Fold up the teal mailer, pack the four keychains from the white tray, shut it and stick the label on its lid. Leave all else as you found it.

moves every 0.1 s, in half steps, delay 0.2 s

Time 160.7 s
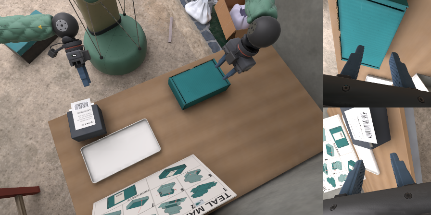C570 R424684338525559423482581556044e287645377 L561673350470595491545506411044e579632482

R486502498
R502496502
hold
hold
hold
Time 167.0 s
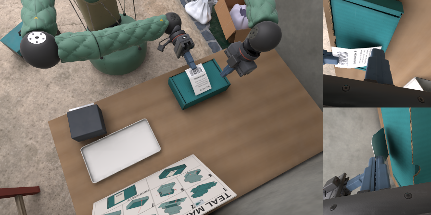C570 R538683359543517411492598516000e405641353 L564677349470595492545507411000e579633481

R496498500 L496500500
L496498500
hold
hold
R496508500 L471506488
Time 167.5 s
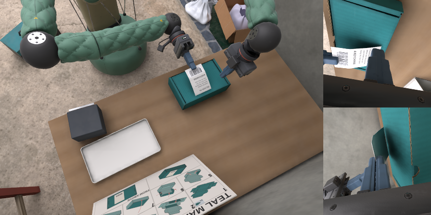C570 R537684359543517411492598516000e405641353 L563678349470595492545507411000e579634480

R494518499 L445518475
R492524499 L431528469e470522452
R494524501 L439534472e471522456
R495522505 L446544477e475532461
R497518508 L460552483e478536465
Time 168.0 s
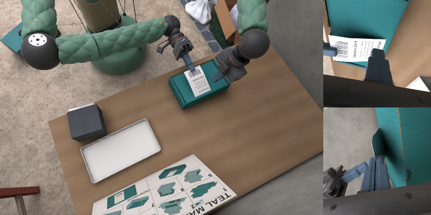C570 R536688358543517411492598516000e405644353 L553683343470595492545507411000e575636474

R499510506 L477544491
L492532499
L498520502
L500514502
hold
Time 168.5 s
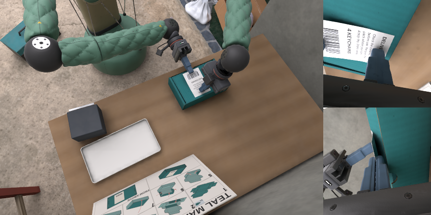C570 R536692359543517411492598516000e405646353 L546694340470595492545507411000e574641471

hold
R498494502500500500518
R498490502
hold
R497494506
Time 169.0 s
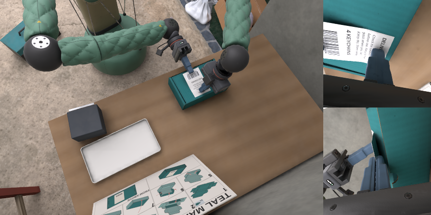C570 R536691359543517411492598515012e405646353 L546694340470595492545506411000e574641471

R490496519
R482496534
R476492547e504502500
R473492555e506500501
R483494538e506504501
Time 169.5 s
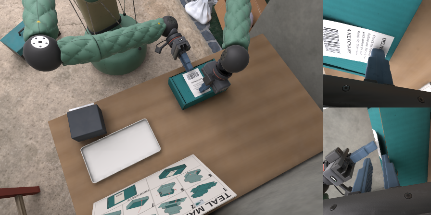C570 R534690363543517411492599515018e405645353 L546694340470595492545506411000e573641471

R494496513e506506501
hold
hold
R481484504 L498496502500500500538
R465468506 L497482506500500498500
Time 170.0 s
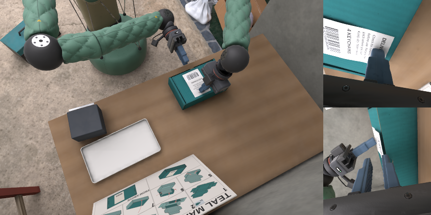C570 R531690370543517411492598515018e406645353 L546694340470595491545506411000e573641471

R457460505 L487480523499502492500
R455458507 L479484540498502488500
R457460509e465482494 L476492547498502484500e513484524
R461466505e468484496 L480498544498502484500e508482515
R477478503 L487508527e502496502
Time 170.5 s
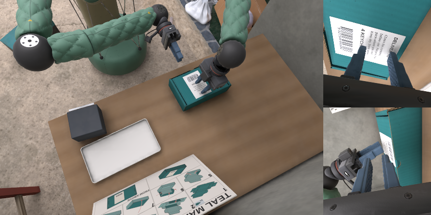C570 R522682371543517412492598516018e396640351 L543692345476597491544503410038e577637477

R492492501 L495518509
L502520502
L502514502
L500510502
L500508502
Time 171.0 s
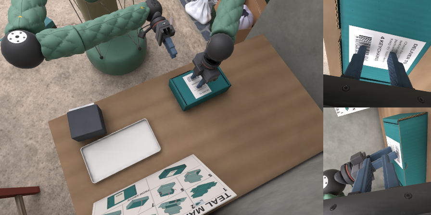C570 R518679371543517411492598516018e393638351 L541695350481598490544499410037e579636479

L500496502
L497486506
L489482523502500500500
L481486538
L484500532
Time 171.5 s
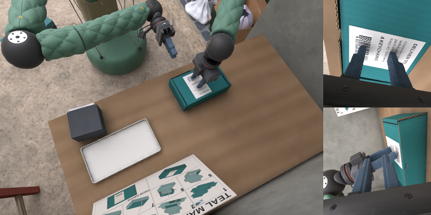C570 R518679371543517411492598516018e394638351 L540694350481598490544500410038e579635480

L492512513e499512496
L500518504
L500512500
hold
hold
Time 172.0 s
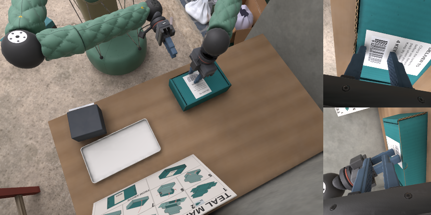C570 R518679371543517411492598515018e393638351 L538695355481598491544500410038e581635483

hold
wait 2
R500496500
hold
hold
R500498502
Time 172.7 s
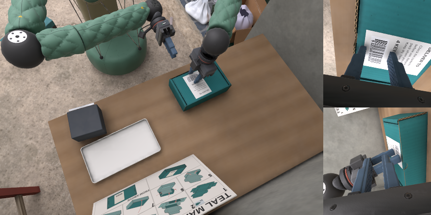C570 R518679371543517411492598515018e393638351 L538695355482598490544499410037e581635483

hold
R500498502500500500540 L500504502502500500540
R500496502500500500540 L500484502502500500540
R500496502500500500540 L502460502500500500540
R498496504500500500532 L506436503500500500519e493482495
L515428508e492474497
L530420516e498474504
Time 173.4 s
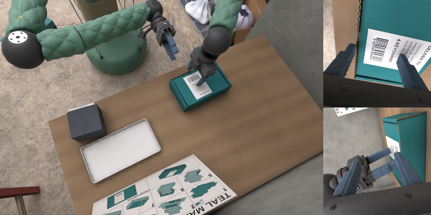C570 R518679371543518411492598516062e394638351 L539690355481598491544500410080e581632483

L552418523500500498500e502476512
L571432531e509482523
L586452541500500498500
L597464546
L597470546502500498500e518506532
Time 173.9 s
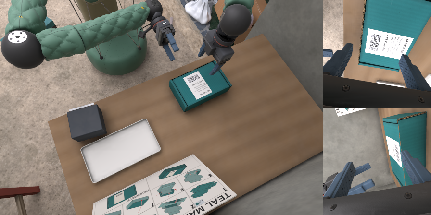C570 R518679371543518411492598516080e394638351 L555670362483598491544500410080e584624492

L599472547e516504532
L595474546e515502528
L582478540500500498500
L559482529500500496500
R498498500 L532490516
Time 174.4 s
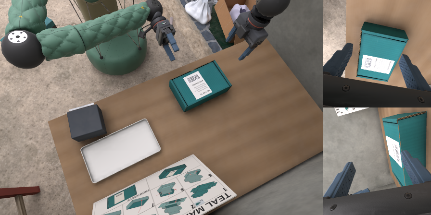C570 R518679371543518411492598516080e393638351 L578664372483598492544500410080e589623504

L507494505
hold
hold
hold
hold
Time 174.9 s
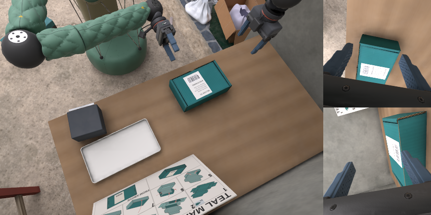C570 R518679371543518411492598516080e394638351 L584663375485599492544500410080e590623506

R496496501
L496496500
hold
hold
hold
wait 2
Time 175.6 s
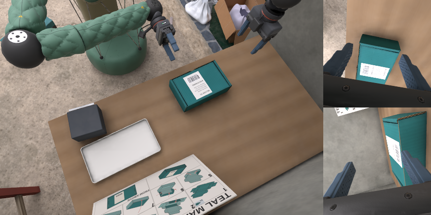C570 R518678371543518411492598516080e393638351 L584662375485599492544500410080e590623506

hold
hold
hold
hold
hold
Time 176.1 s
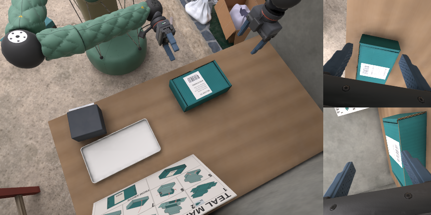C570 R518678371543518411492598516080e393638351 L584662375485599492544500410080e590623506

done
